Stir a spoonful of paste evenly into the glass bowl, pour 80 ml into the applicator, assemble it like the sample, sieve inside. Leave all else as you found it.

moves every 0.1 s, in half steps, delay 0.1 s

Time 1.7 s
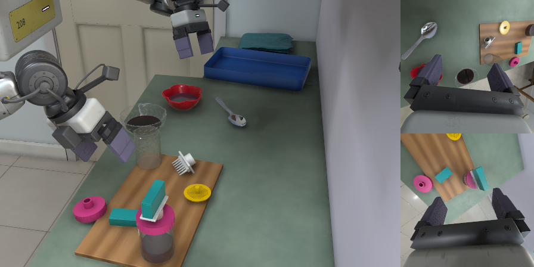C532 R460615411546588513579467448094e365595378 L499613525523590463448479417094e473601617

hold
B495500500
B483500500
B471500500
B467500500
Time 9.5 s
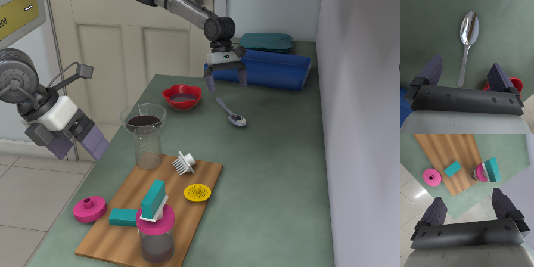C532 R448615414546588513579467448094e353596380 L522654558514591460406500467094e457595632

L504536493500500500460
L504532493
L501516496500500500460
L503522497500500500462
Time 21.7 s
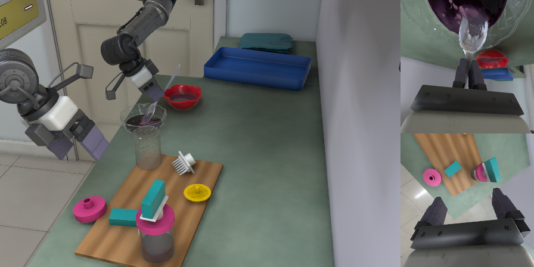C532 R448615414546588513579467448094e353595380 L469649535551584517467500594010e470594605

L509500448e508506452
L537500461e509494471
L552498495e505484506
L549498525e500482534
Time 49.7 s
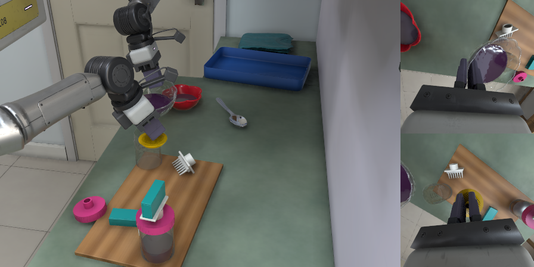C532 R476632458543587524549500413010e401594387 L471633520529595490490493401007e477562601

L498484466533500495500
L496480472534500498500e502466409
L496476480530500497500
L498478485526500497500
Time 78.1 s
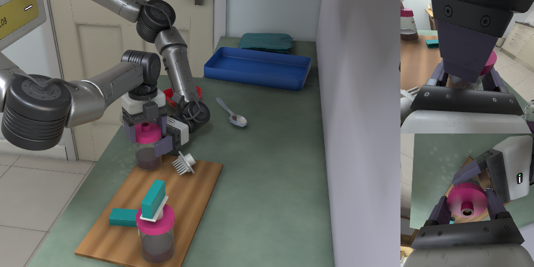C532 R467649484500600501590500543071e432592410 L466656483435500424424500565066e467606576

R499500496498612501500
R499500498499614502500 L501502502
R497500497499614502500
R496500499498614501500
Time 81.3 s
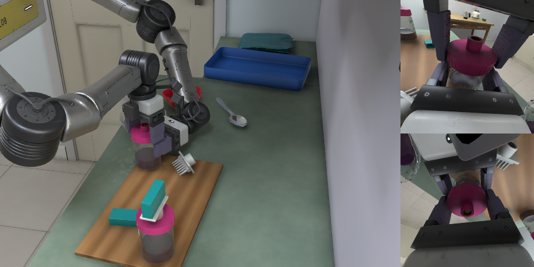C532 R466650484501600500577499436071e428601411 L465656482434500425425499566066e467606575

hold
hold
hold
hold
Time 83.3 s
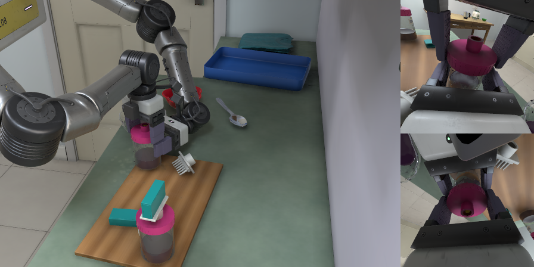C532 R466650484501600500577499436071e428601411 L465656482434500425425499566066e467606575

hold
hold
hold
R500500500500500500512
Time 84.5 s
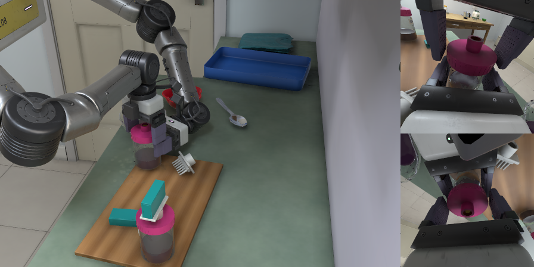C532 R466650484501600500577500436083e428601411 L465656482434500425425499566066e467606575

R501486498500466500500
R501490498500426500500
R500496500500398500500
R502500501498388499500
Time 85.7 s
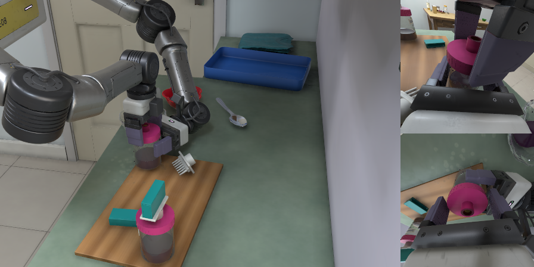C532 R466649484501600501531499595083e433589410 L465656482434500425425499566066e467606575

R500502500498388499500
R500500500498388499460
R500500500500414500460
R500500500500458500460
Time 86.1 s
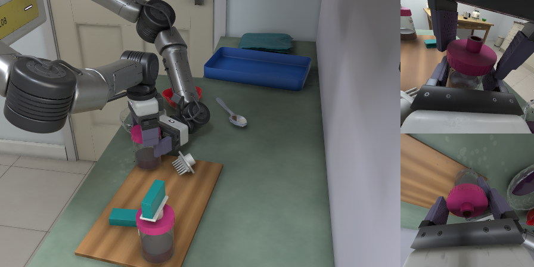C532 R466650484501600500454500589083e435584410 L465656482434500425425499566066e467606575

hold
R500500500500500500460
R500498500500500500460
R502498501500500500490
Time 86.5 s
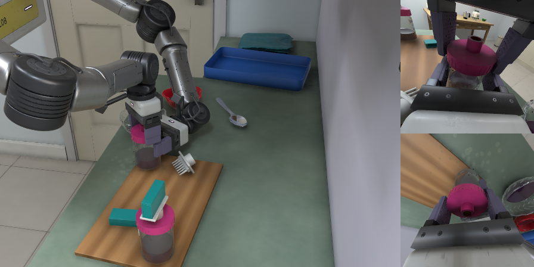C532 R466650484501600500446500584072e436583411 L465656483434500425425499566066e467606575

R500500500500500500490
R500500500500502500490
hold
hold
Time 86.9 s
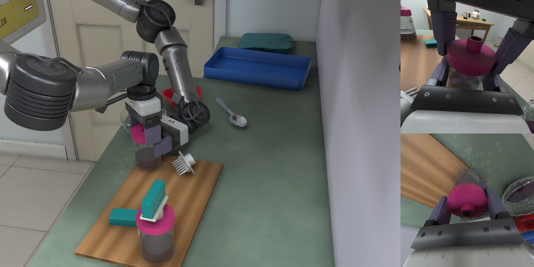C532 R466650484501600500446500584071e436583411 L465656483434500425425499566066e467606575

R500498500500500500500
hold
hold
R502500501500540500500
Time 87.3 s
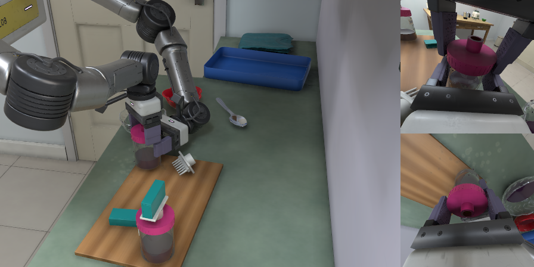C532 R466650484501600500446500584071e436583411 L465656482434500425425499566066e467606575

R502500501500580500500
R500500500502600501500
R500500500502600501500e492516498
R500500500502600501500
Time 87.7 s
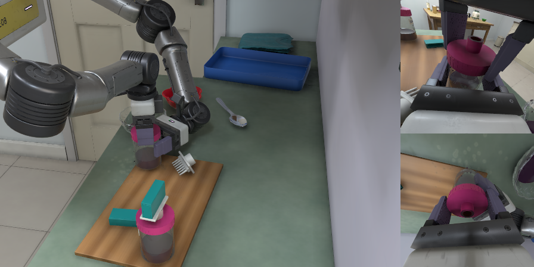C532 R466650484501600500497500600071e435586410 L465656482434500425425499566066e467606575

R500500500500596500500
R500500500500584500500
R500500500502568501500
R500500500502558501500
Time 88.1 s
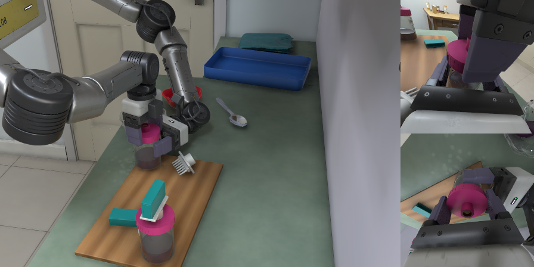C532 R466650484501600500557500582071e433590410 L465656482434500425425499566066e467606575

R500498500500556500500
R500498500500556500500
R500500500502556501500
R500500500502556501500
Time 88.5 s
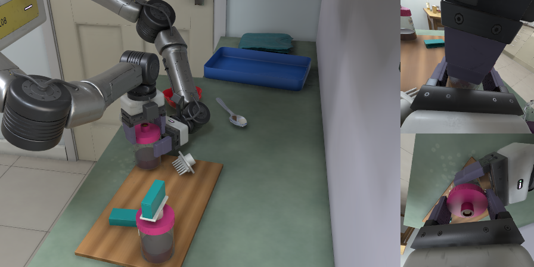C532 R466650484500600500584500554071e432592410 L465656482434500425425499566066e467606575

R501500498500554500500
R501500498500490500500 L502500499500498500500
hold
hold
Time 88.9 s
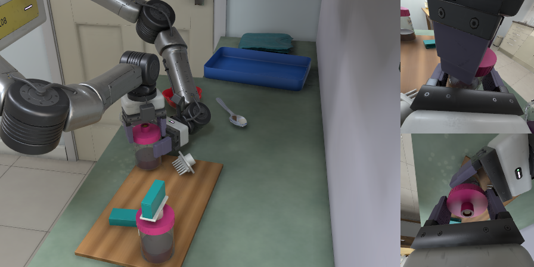C532 R466650484501600501590499544071e431594410 L465656482433500425425499567066e467606574

hold
hold
hold
hold
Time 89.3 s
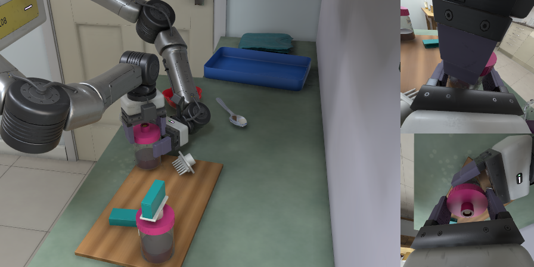C532 R466650484501600501588499547071e431594410 L465656482433500426426499567065e467606574

hold
hold
hold
hold
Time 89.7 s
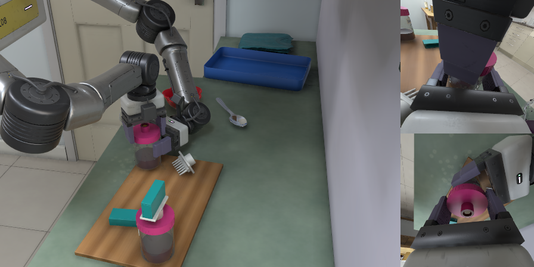C532 R466650484501600501588499547071e431594410 L465656482433500426426499567065e467606574

hold
hold
hold
hold
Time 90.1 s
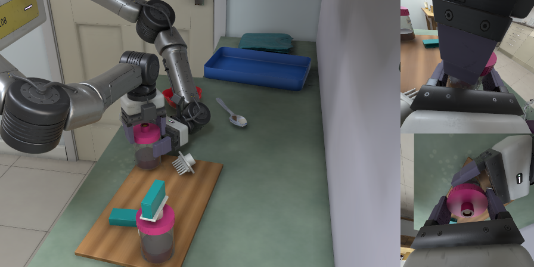C532 R466650484501600501588499547071e431594410 L465656482433500426426499567065e467606574

hold
hold
hold
hold
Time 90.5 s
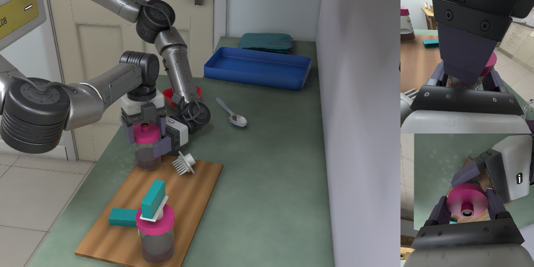C532 R466650484501600501588499547071e431594410 L465656482433500426426499567065e467606574

hold
hold
hold
hold
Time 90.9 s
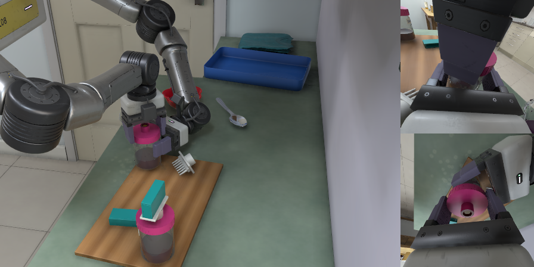C532 R466650484501600501588499547071e431594410 L465656482433500426426499567065e467606574

hold
hold
hold
hold
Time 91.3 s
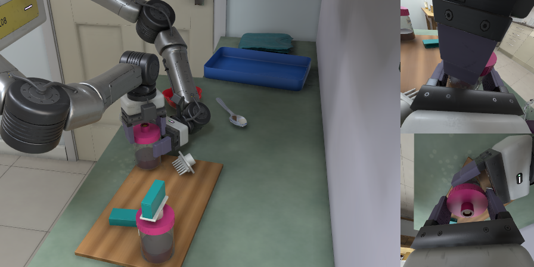C532 R466650484501600501588499547071e431594410 L465656482433500426426499567065e467606574

hold
hold
hold
hold
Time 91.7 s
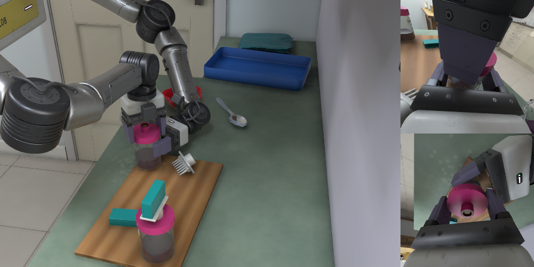C532 R466650484501600501588499547071e431594410 L465656482433500426426499567065e467606574

hold
hold
hold
hold
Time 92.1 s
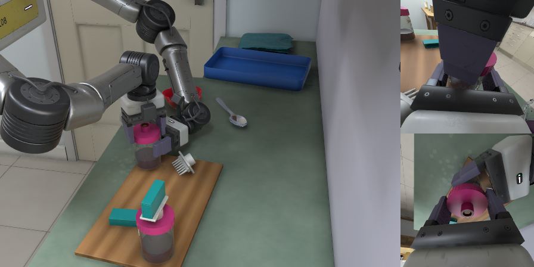C532 R466650484501600501588499547071e431594410 L465656482433500426426499567065e467606574

hold
hold
hold
hold
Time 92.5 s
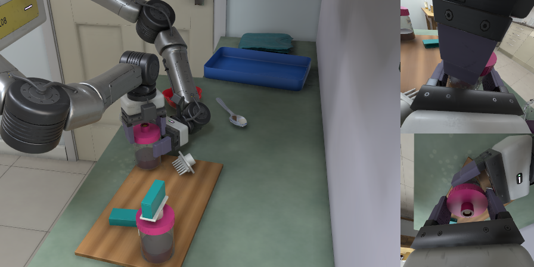C532 R466650484501600501588499547071e431594410 L465656482433500426426499567065e467606574

hold
hold
hold
hold
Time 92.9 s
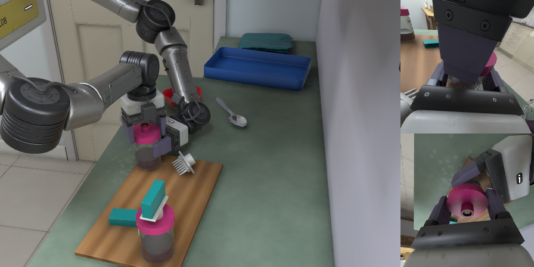C532 R466650484501600501588499547071e431594410 L465656482433500426426499567065e467606574

hold
hold
hold
hold
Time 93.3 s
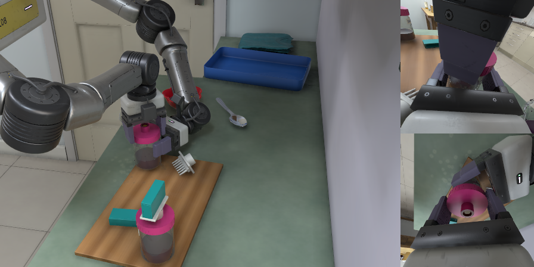C532 R466650484501600501588499547071e431594410 L465656482433500426426499567065e467606574

hold
R500500500500498500510 L501500502500500500518
R500500500500498500509
hold
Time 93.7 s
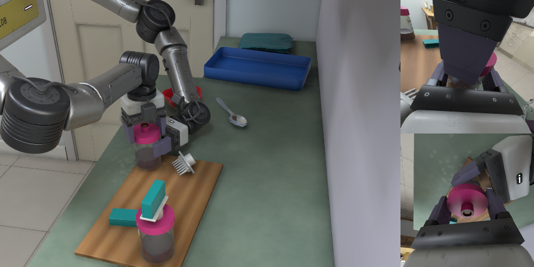C532 R466650484501600501588499547071e431594410 L465656482433500426426499567065e467606574

hold
L500500500
hold
hold
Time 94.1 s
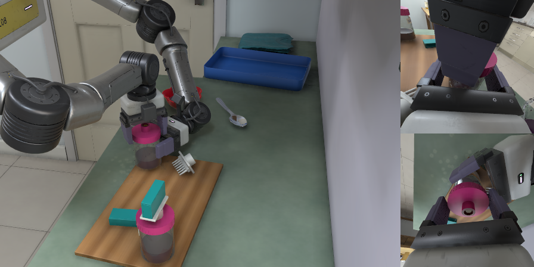C532 R466650484501600501588499548080e431594410 L465656483433500426426499567083e467606575

hold
R500496500 L503500503
R500482500 L512498516
R500462500498504499500 L524496530
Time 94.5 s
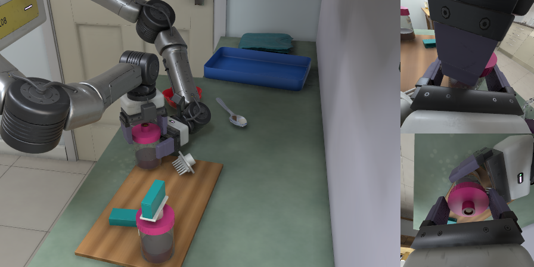C532 R466650484501600501588499548080e431593410 L465656483433500426426499567083e467606574

R504444501496520499500 L534494539
R513436500494538498500 L539488545500496500500
R530440497490562497500 L537464544503490497500
R547454495486582498500 L532436547508482494511e529436586
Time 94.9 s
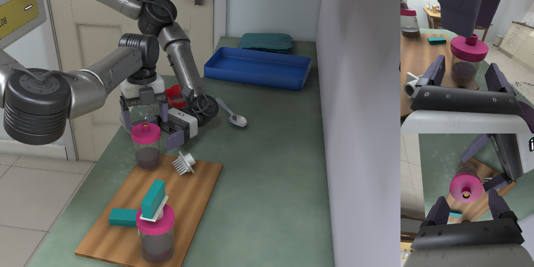C532 R469637483501600496597499524080e434588411 L473653492435501424424499565083e469603583

R566480497485590500500 L524414553511476493500e526416610
R577504494485592502500 L516408559511472493500e511416624
R578530492486592504500 L504410564511468491500e497418629
R573550493486592506500 L495418572513468491500e482420628
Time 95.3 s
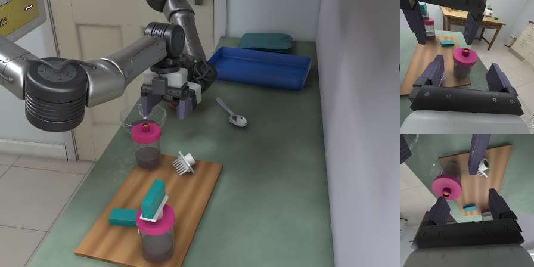C532 R483636482494599487592500460080e441588420 L477635504452511413413499549094e472586607

R562568494487590509500 L488430582514466494500e465430631
R548578493489586509500 L486446588514464494500e452440626
R525578493491574508500 L486478581514466494500
R508564494494556505500 L491500564512472495500
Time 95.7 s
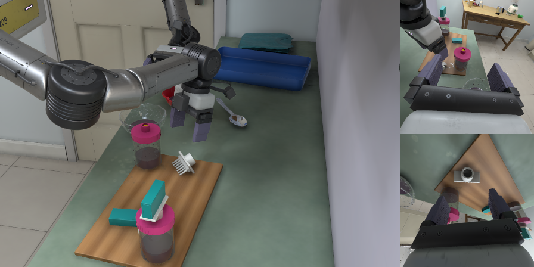C532 R493649481480597486558500418080e444594430 L475624519473521406404500528094e466575627

R501536496497532503500 L496508534507484498500
hold
hold
L501500498500500500500
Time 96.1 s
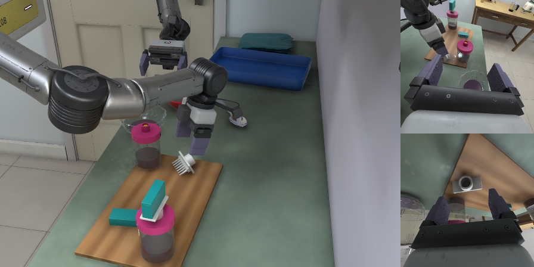C532 R494655481476596489540500408080e443598434 L474625525483526405402500518094e460573637

hold
hold
hold
R500504500
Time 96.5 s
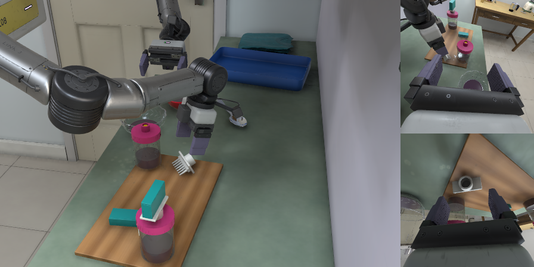C532 R494655481476596489540500409080e443598433 L474625525483526405402500518094e460573637

R496518499501500498500
R491536495
R489548495 L500500500
R489550495502500501500
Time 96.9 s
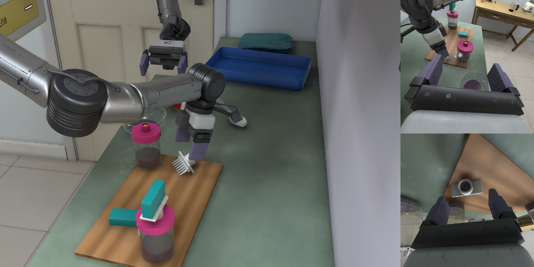C532 R492661480477597489540499409080e442601433 L474625525483526405402500518094e460573637

R490542497
R491534495
R495524496
R497518497
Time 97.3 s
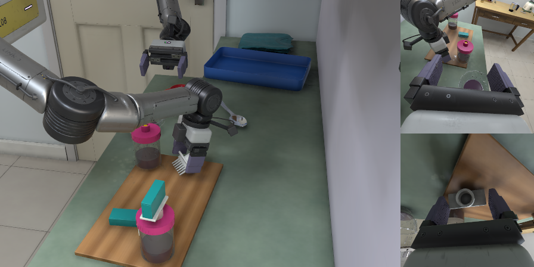C532 R491668479476597490540500409080e440604433 L474625525483526405402500518094e460573637

hold
hold
hold
R500500500500500500460
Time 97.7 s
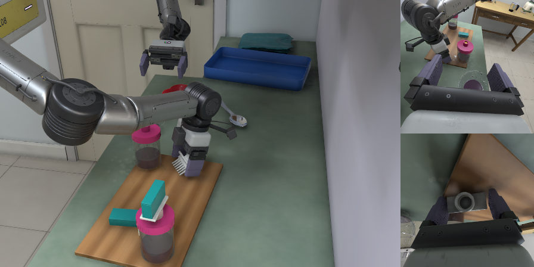C532 R490670479477597490540500409080e440605434 L474625525483526405402500518094e460573637

R500500500500500500460
R500500500500500500460
hold
hold
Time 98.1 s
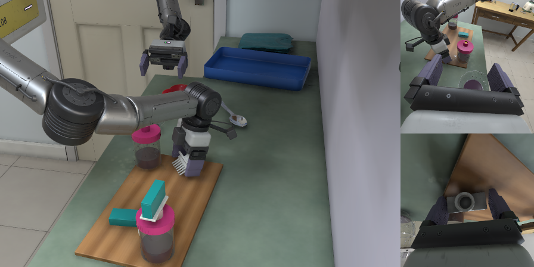C532 R490670479477597490540500409077e440605434 L474625525483526405402500518094e460573637

R500500500500500500460
R500500500500500500490
R500500500500500500490
R500500500500500500490
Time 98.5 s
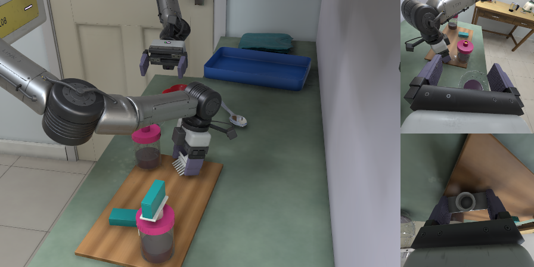C532 R490670479477597490540500409071e440605434 L474625525483526405402500518094e460573637

hold
hold
hold
hold
